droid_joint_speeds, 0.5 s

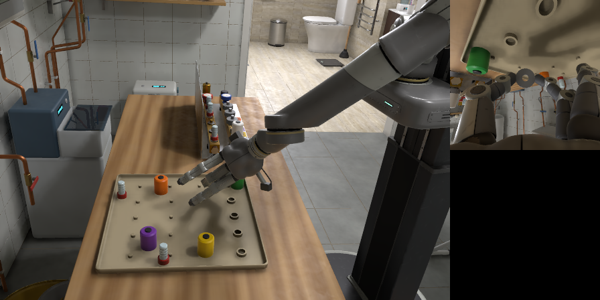R joints -62 67 -48 114 11 12 -8, 606 25 73, 39 -52 -76, 84 53 7, 34, tips 0 -29 176, 30 106 171, 0 28 178, -30 105 171. Torso joints 891. Base. Camera 891 944 677, -28 -84 -47, -96 28 6

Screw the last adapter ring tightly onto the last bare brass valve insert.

[0.89, -0.52, 0.61, -0.24, -0.07, 0.35, -0.78, 0.87, 0.000, 0.000, 0.000, 0.000, 0.000, 0.000, 0.000, 0.000, 0.000, 0.000, 0.000, 0.000, 0.000, 0.000, 0.000, 0.000]
